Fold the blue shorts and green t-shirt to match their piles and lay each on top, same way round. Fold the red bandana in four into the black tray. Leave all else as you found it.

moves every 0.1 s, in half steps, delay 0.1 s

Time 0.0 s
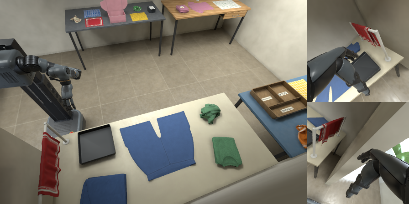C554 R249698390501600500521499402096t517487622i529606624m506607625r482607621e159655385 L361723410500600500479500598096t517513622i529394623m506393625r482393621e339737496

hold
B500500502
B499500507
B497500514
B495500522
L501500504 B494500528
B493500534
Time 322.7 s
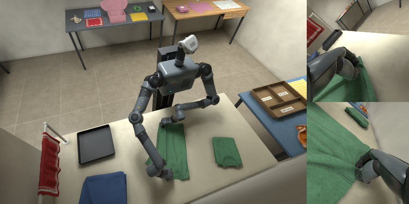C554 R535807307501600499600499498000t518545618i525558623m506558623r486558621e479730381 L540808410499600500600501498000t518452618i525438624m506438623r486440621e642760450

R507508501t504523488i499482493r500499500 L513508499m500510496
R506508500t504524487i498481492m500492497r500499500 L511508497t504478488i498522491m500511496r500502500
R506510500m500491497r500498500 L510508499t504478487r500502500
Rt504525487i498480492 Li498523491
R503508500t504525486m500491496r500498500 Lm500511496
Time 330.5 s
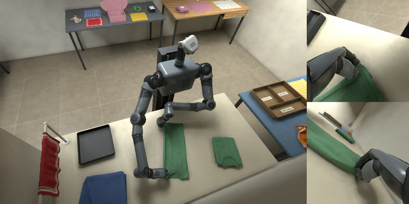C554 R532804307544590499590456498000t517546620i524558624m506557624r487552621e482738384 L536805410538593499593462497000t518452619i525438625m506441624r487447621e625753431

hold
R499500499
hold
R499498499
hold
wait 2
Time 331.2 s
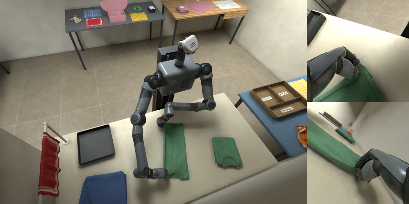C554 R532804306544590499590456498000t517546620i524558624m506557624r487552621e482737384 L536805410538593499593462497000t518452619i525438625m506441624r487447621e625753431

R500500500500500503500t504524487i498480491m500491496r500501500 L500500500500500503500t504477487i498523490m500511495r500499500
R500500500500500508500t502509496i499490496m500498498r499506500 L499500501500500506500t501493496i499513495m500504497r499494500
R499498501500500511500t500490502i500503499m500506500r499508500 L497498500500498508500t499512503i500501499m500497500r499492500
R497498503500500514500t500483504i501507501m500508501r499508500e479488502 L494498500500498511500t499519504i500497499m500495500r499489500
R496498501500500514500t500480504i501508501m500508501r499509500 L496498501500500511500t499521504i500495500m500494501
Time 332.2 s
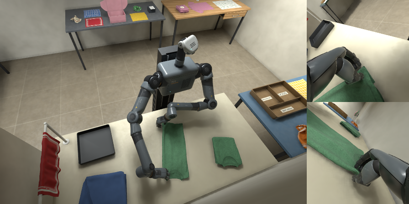C554 R529804307523597500597477498023t517527623i525566625m506567625r486567621e476734385 L533805410521598500598479498024t517474623i525433625m506433625r486433621e630756436

R493500501500500511500t500492500 L494500500500500511500t500508500
R493500499500500511500 L494500500499500510500
R494500500500500511500m500501500 L493500501500500508500r500499500
R494500500500500511500 L493502501501500510500
R493500501500500508500 L494502500500500508500
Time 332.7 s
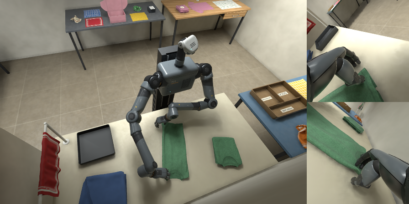C554 R527804306513599500599487498039t517519623i526575625m506575625r485575621e474732384 L531805411511599500599489498040t517482623i526425624m506425625r485425621e632757438

R496500501500500506500
hold
hold
hold
R490500501 L489500500500500503500
R479498502500500503500 L477500500500500506500
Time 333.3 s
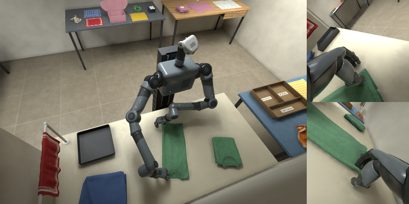C554 R526804307510599500599490498039t517519623i526575625m506575625r485575621e474731384 L530805410509600500600491498040t517482623i526425624m506425625r485425621e632758439

R475498500500500506500 L473498502501500507500
R477496500501500507500 L476494502501500507500
R484484502500500508500 L489480500500500508500
R493470501500500508500 L497468500500500508500
R499466501500500508500 L501462501500500506500
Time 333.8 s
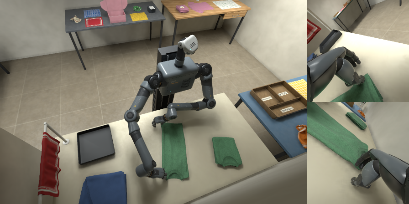C554 R521802307504600500600496498039t517519623i526575625m506575625r485575621e470728385 L524802410502600500600498498040t517482623i526425624m506425625r485425621e630758439

R500464500501500507500 L501462501499500504500
R500466500 L504464499500500503500
R500468500e489480500 L508466500
R503470500 L514468500
R504470501 L518470498
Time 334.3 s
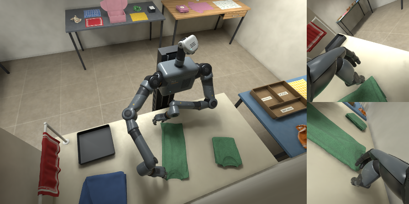C554 R520792307500600500600500498039t517519623i526575625m506575625r485575621e467723385 L526792411499600500600501498040t517482623i526425624m506425625r485425621e633756438

R506470503500500500500 L521468498e514496503
R506470500 L523470500
R506476500 L520478500
R503484500 L516486498
R501492499 L508492500
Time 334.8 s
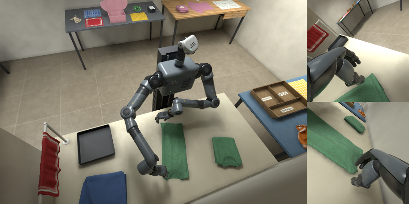C554 R522785307500600500600500498039t517519623i526575625m506575625r485575621e466721385 L531785410499600500600501498040t517482623i526425624m506425625r485425621e637755438

hold
hold
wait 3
R500500503
hold
hold
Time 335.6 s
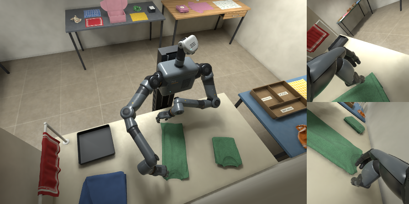C554 R522784307500600500600500498039t517519623i526575625m506575625r485575621e466721385 L532784410499600500600501498040t517482623i526425624m506425625r485425621e637755438

hold
R499500507500506500500t500495500i501506500m500505500r500505500 L513500493500492500500t500505500i501494500m500495500r499495500
R499500516500514500500t500494500m500506500r499506500 L528500483500484500500t500506500m500494500r499494500
R500500525500520500500 L541500476500478500500
R500500531499522501500 L549500470500474500500
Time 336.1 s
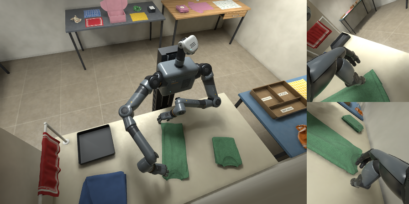C554 R522784310500600500599500488050t517514623i527580625m506580625r484581621e461720389 L537784407499600500600501508050t517487624i527420624m506419625r484419621e641755441

R500502534499524501500 L551500466500472500500
R502502538500526500500 L551500463500470497500
R502500538501526499500 L549500459500470497500
R504500538500526500500 L548500457500472500500
R506500540500526500500e473464524 L549500456500472500500
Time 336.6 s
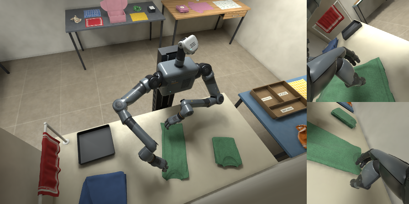C554 R522784320499600500593501465051t517513623i527580625m506581625r484581621e450713397 L551784396500600500593500536052t517487623i527420624m506419625r484419621e649755448

R506500542500526500500 L551500454500470500500
R507502544500528500500 L552502450500470500500
R509504548500528500500 L552502447499472499500
R513504549501528499500 L551502446499472499500
R516502549501528499500 L549504445500470500500
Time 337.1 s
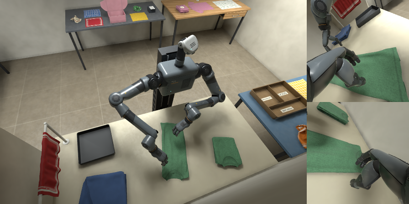C554 R525785332499600500581500441051t517513623i527580625m506581625r484581621e444706404 L566785382500600500580500560052t517487623i527420624m506419625r484419621e652754452

R517504548500528500500 L544504445500470500500
R520504545500528500500 L534504446499472499500
R523506542499528499500 L524506448499474499500
R521510538499528499500 L515510450500476500500
R523514537500528500500 L508512452500476500500
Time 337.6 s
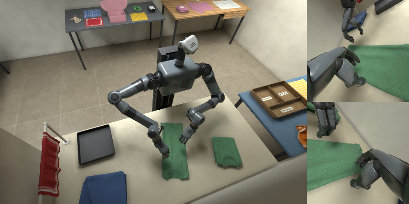C554 R530787345500600500562500422051t517513623i527580625m506581625r484581621e441711409 L575786368500600500561500579052t517487623i527420624m506419625r484419621e650755450

R524516535500528500500 L503516452499476499500
R526520534500530500500 L495520453499476499500
R527522532500528500500 L490522456499478499500
R523520525500522500500 L490518465499482499500
R516514515500514500500 L491514477499488501500
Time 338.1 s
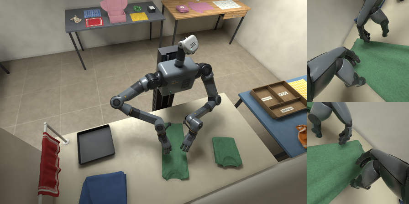C554 R536791353500600500541500409051t517513623i527580625m506581625r484581621e443724411 L574791356501600501545499590052t517487623i527420624m506419625r484419621e643757445

R509506508 L494506489499494501500
R503502503500502500500
hold
R499500501
R499502501 L501504501
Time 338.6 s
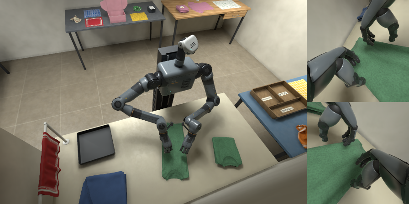C554 R538793355500600500537500407051t517513623i527580625m506581625r484581621e445729411 L573792354500600500541500591052t517487623i527420624m506419625r484419621e640758444

R500520500 L500522503
R500540500 L501542504
R500548500500500503500 L501550504
R500544503 L500546503
R500526500 L500528503
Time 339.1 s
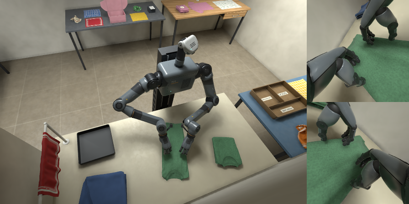C554 R538802355499600500537500407051t517513623i527580625m506581625r484581621e447734413 L573803355500600500541500591052t517487623i527420624m506419625r484419621e638760447

hold
hold
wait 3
R500502500 L500502500
R501506501 L500506500
R501508501 L499508501
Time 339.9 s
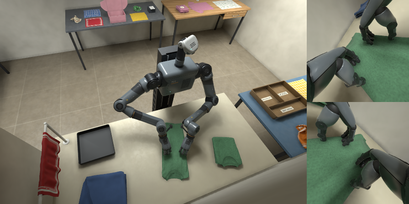C554 R538804355499600500537500407051t517513623i527580625m506581625r484581621e447736413 L573804355500600500541500591052t517487623i527420624m506419625r484419621e638761447

R500508500 L500506500
R500508500 L500506500
R500508500 L500508500
R499508501 L500508500
R499508501 L500506500
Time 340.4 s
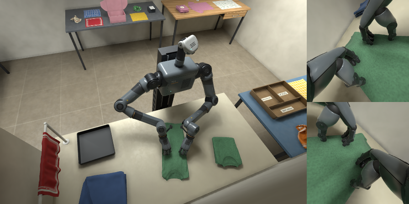C554 R538806355499600499537500407051t517513623i527581625m506581624r484581621e448737414 L573806355500600500541500591052t517487623i527420624m506419625r484419621e638761448

L500508500
R500508500 L500510500
Ri500501500
R497510500t500502500i500498500m500498500r500497500 L500508500t500497500i500502500m500503500r500503500
Rt500507500i500497500m500499500r501494500 L500510500t501493500i500503500m500502500r501506500
Rt501513499i499493500m500497500 Lt501487499i500506500m500503500
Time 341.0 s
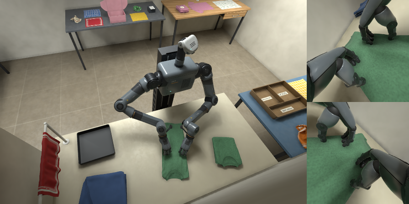C554 R538806355500600499537499407051t517513623i527580625m506580624r484580621e448737414 L573807355500600499541501591051t516488623i527420624m506420624r484420621e638761448

Rt501519498i499490499m500495500r500496500 Lt501482498i499508500m500504500
Rt502519496i499488498m500494499r500497500 Lt501482497i499509499m500505499r500503500
Rt501517496i499488498m500493499r500495500 Lt501483496i499511498m500507499r500504500
Rt500508498m500494499r501494500 L501508501501500499500t501490498m500506499r501506500
Rt500500501i500496500m500496500r501494500 L503508503t500497500i500505500m500505500r501506500
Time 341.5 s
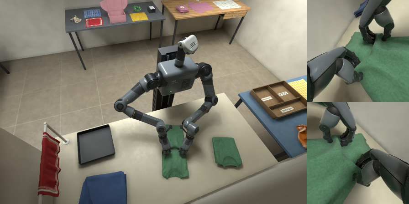C554 R538806354500600499537499407018t518536620i525568623m506573623r485573621e448737414 L573807355500600499541501591021t518466620i526431623m506426623r485427621e638761448

Rt499495503i500499501m500498501r500495500 Lt500503502i500501501r500505500
Rt499494502i500500501m500499501r500496500 L504508501t499505502m500502501r500504500
R497510503t499495502r500497500 L503510500t499505502r500503500
Rm500498500r500497500 Lt499505501r500503500
R497510500t500497501 Lm500501500
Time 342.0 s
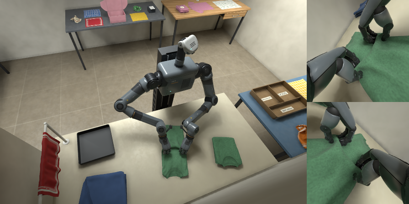C554 R538806355500600499537499407020t517532622i525567624m506570624r486566621e448737414 L573807355500600499541501591019t517467622i525433624m506430624r486434621e637761448

Rt500496501i500501501m500499501r500500501 L504512501t500505501i500499500r500500499
Rt500493501i500502501m500501501r500504500 Lt500507502i500497501m500500501r500496500
R496510501t500492501i500504501m500502501r499506500 L504510501t500508502i500496501m500499501r499494500
Rt499492501 Lt499508502
Rt499493501i500504500m500502500 Lt499508501i500497500
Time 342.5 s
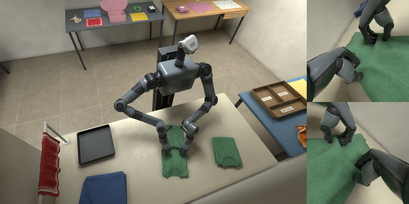C554 R538806355500600499537499407025t517527623i525568625m506570624r485569621e448737414 L573807355500600499541501591025t517472623i525431624m506430624r485431621e638761448

R497510500t500498501i500501500m500499500r500499500 Lt499503500i500501500m500502500r500501500
Rt500504500i500498500r501494500 Lm500503500r500502500
Rt501510498i500495499m500498499 L504510501t500497500i500501500m500501500r500505500
Rt501516496i499492498m500496499 Lt501492499i500503500m500501500
Rt501513497r500498500 Lt501487497i500505498m500502499
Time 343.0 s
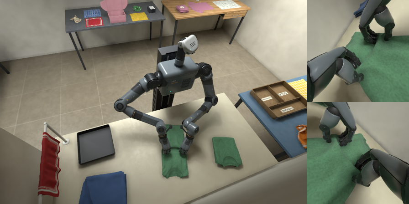C554 R537806355500600499537499407022t517529623i525567624m506569624r486565621e448737414 L573807355500600499541501591026t517473623i525431624m506431624r486433621e638761448

Rt501506498i500495499m500498500 Lr500502500
R497508500t500503499i500496499m500498500r500498500 L503510500t501491498i500506499m500503500r500502500
Rt501507498i499494499m500497500 Lt501488496i499508498m500505499
R496510501t501511496i499492498m500496499 L504510501t502483493i499512497m500506498
Rt503521491i499486496m500493498r500498500 Lt503477489i499516495m500509497r500502500
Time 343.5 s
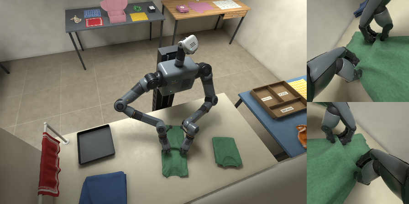C554 R538806355500600499537499407007t518539620i525562623m506565623r486563621e448737414 L573807355500600499541501591006t518459620i525437623m506434623r486436621e638761448

Rt502519492 Lt502482492i499513496m500507498r500502500
Rt502516493r500498500 Lt502485493m500506499r500503500
Rt502519491i499485495m500493498r500497500 L506512500t503482491i499515495m500507498r500503500
Rm500492498 Lm500507498
R494512500t503523489i499482494m500491498r500497500 Lt503479489i499517494m500508497r500502500
Rt504526486i498480492m500490497 Lt504476487i498519493m500509497
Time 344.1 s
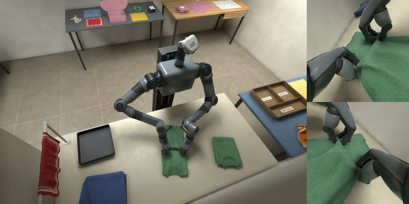C554 R538806355500600499537499407003t518542620i525560624m506562624r486559621e448737414 L573807355500600499541501591001t518456619i525438623m506438623r486440621e638761448

Rt504528485m500490496r500498500 Lt504475487r500502500
R494512500i498479491m500489496r500497499 L506512500t504475486i498520492m500510497
R494510500t504529484 Lt504474486i498521492r500502500
L506512500m500511496
R494512500i498478491m500488496r500498500
Lt504473485i498522491m500511496r500502500
Rr500498500 L506512500
R494512500t504530483i498477490m500488495r500498499 Lm500512495
Rr500498499 Lt504472484
hold
Rm500488495r500498500 Li498523491
Lr500501499
L506512500
R494502500501500501500 L506502500i498523490m500512495r500502500
R494488497 L504486499
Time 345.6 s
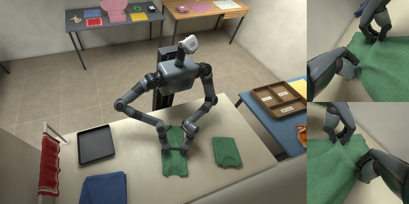C554 R537806355500600499537499407002t518542621i525559624m506561624r487556622e447736414 L573807355500600499541501591000t518456620i525439625m506439624r487444621e638761448

R497470492t505531483m500488495 L503466494499500499500
R501454490499500501500 L500448489t504471483m500512495
R503448489496500501500i498477490 L499444487496500499500
R501448484494500500500m500487495r500499500 L497446486496500499500
R500450477494500500500i498476489m500487494 L497450477494500500500
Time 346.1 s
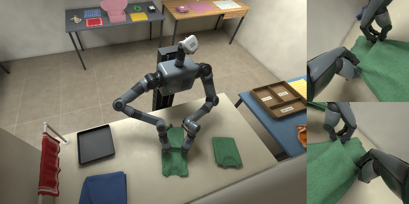C554 R537796352499600497537498407001t517542621i525560625m506561625r487555621e446731412 L573796352501600497541503591000t518456620i525439625m506439624r487445621e639759445

R498452470493500501500r500498500 L497452472492500500500
R501456465492500500500t505531482i498476489m500487494 L497456466492500500500
R500458460492500500500 L498456462492500500500
R497456458490500501500e504478482 L498456459492500500500
R498456456492500500500 L498458456492500500500
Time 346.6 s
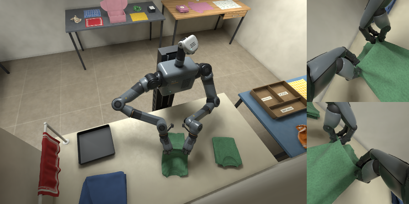C554 R537784344499600491537491408001t517542621i525559625m506561625r487553622e446727409 L572784344501600490541509591000t518456620i525439625m506439625r487445621e638755439

R498458456492500500500 L500458455492500500500
R498458456492500500500 L500456455492500500500
R501456456492500500500 L501456459492500500500
R503456460492500500500 L503456460492500500500
R503454463490500501500 L503456463489500500500
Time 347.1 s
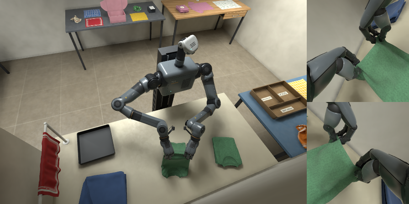C554 R537771330499598482537483409001t517542621i525559625m506561625r487553622e448722404 L572770331500598482541516590000t518455620i525439625m506439625r487445621e634748430

R501454465489500500500 L503454466489500500500
R503454466489500500500 L504452467489500500500
R503452466489500500500 L503452466489500500500m500513494
R504452467489500500500 L503454466489500500500
R505452466489500500500e507484484 L504452467490500501500
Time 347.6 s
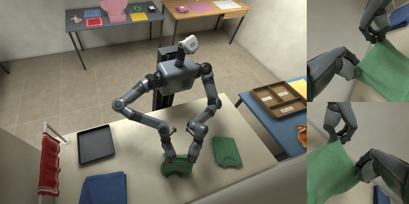C554 R538757320499596472537474411001t517543621i525559625m506561625r487553622e450720400 L573757320500596472541525588000t518455620i525439625m506439625r487445621e633742424

R505452466490500501500e508486483 L504452467490500501500e500474480
R504452467490500501500 L503450469489500500500e498472482
R505450469489498500500 L505452469489500500500
R505452469489498500500 L504450470489500500500
R506460475492500500500 L506458475490500499500
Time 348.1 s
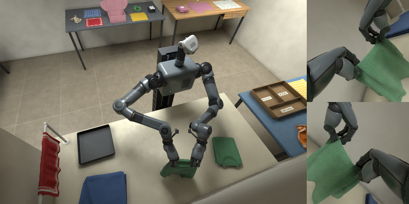C554 R539744310498593463538466414001t517543621i525559625m506561625r487553622e453717396 L574744311500593463541534585000t518455620i525439625m506439625r487445621e631735419

R504470482493500499500t505531483 L504470482493500499500
R503484491 L503484491496500501500
R501492499m500486494
Ri498475489
Rt505531482 L500500500
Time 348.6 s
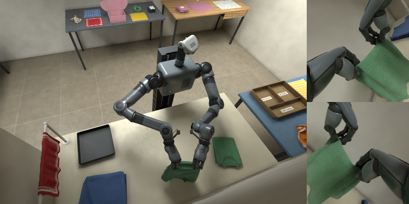C554 R540738307499591459538462415001t517543621i525560625m506561625r487553622e454717394 L575738307500591459541538583000t518455620i525439625m506439625r487445621e631733418

Rr500499499
Ri498474488m500485493r500498499
hold
hold
hold
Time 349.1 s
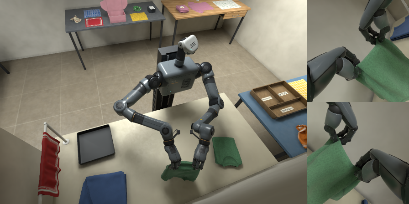C554 R540738307499591459538462415001t517543621i525560625m506561625r487552621e454717394 L575738307500591459541538583000t518455620i525439625m506439625r487445621e631733418

hold
hold
hold
hold
hold
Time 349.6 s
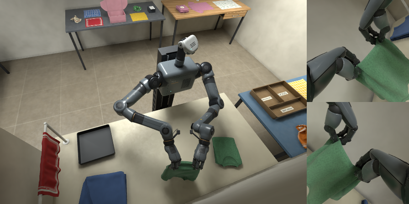C554 R540738307499591459538462415001t517543621i525560625m506561625r487552621e454717394 L575738307500591459541538583000t518455620i525439625m506439625r487445621e631733418

hold
R500500500
hold
hold
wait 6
B500500508
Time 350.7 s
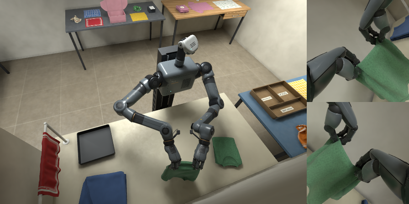C554 R540738307499591459538462415001t517543621i525560625m506561625r487552621e454717394 L575738307500591459541538583000t518455620i525439625m506439625r487445621e631733418

B500500523
L504500501 B500500542
R507498501 B500500556
R510498501 L510500501 B500500564
B500500565
